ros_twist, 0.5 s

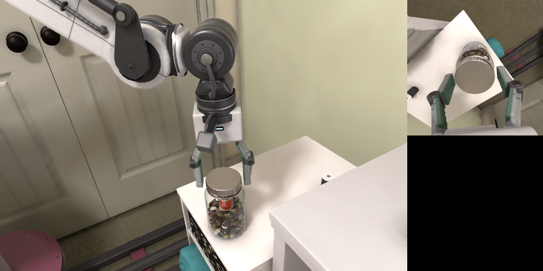R 662 -465 132, 0 0 -100, -88 48 0, 76. Camera 467 -852 509, 33 78 -54, 89 -45 -10

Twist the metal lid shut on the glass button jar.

twist: {linear: {x: -0.001, y: 0.002, z: 0.032}, angular: {x: 0.00, y: 0.00, z: 0.00}}
gripper: {position: 0.051}
